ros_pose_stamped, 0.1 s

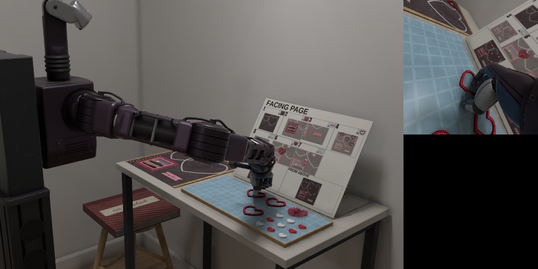R 499 -345 17, 0 0 -100, 83 56 0, 9, tips 15 24 91, 15 55 91, 6 36 62, -8 34 55, -18 33 50. Base. Camera -481 -1122 564, 67 69 -27, 72 -69 1
pose: {position: {x: 0.4987, y: -0.3455, z: 0.0172}, orientation: {x: -0.468, y: -0.884, z: 0.000, w: 0.002}}
gripper: {position: 0.0091}
thumb: {thumb_x: 0.0146, thumb_y: 0.0239, thumb_z: 0.0909}
index: {index_x: 0.0145, index_y: 0.0549, index_z: 0.0912}
middle: {middle_x: 0.0055, middle_y: 0.0364, middle_z: 0.0624}
ring: {ring_x: -0.0080, ring_y: 0.0341, ring_z: 0.0554}
little: {little_x: -0.0175, little_y: 0.0331, little_z: 0.0500}
base: {forward: 0.0000, left: 0.0000, turn_left: 0.000}

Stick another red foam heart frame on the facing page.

pose: {position: {x: 0.4972, y: -0.3434, z: 0.0106}, orientation: {x: -0.468, y: -0.884, z: -0.001, w: 0.001}}
gripper: {position: 0.0090}
thumb: {thumb_x: 0.0139, thumb_y: 0.0239, thumb_z: 0.0914}
index: {index_x: 0.0146, index_y: 0.0543, index_z: 0.0912}
middle: {middle_x: 0.0055, middle_y: 0.0363, middle_z: 0.0619}
ring: {ring_x: -0.0080, ring_y: 0.0343, ring_z: 0.0553}
little: {little_x: -0.0175, little_y: 0.0328, little_z: 0.0502}
